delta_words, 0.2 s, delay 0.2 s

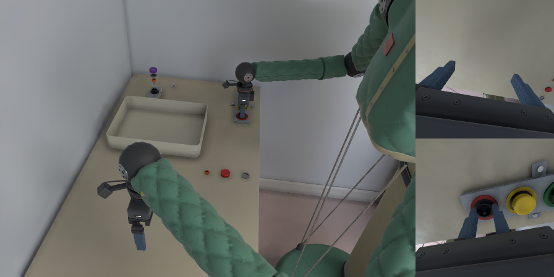R 203 970 1308, 4 100 -1, 11 1 99, 29. L -114 727 515, 0 100 0, 12 0 99, 110. Base. Camera 1803, 3 65 76, 100 -4 0

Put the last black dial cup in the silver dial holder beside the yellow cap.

R right 2 down 2 tipleft 2 close 14 L right 0 tipaway 0 B500500500
